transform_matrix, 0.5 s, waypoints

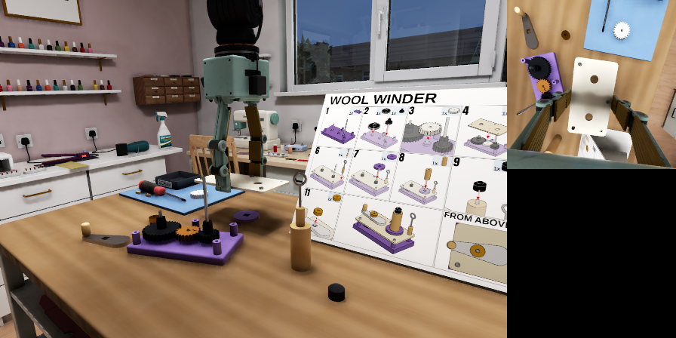R 782 73 101, -4 0 -100, 99 -12 -4, 99. Base. Camera 208 -296 270, 84 49 -22, 50 -87 -4
matrix: 0.121 0.992 -0.035 0.782 0.993 -0.121 0.004 0.073 0.000 -0.036 -0.999 0.101; gripper: 0.099
base: 0.000 0.000 0.000

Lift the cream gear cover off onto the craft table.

matrix: 0.152 0.988 -0.001 0.799 0.988 -0.152 0.001 0.071 0.000 -0.001 -1.000 0.023; gripper: 0.094
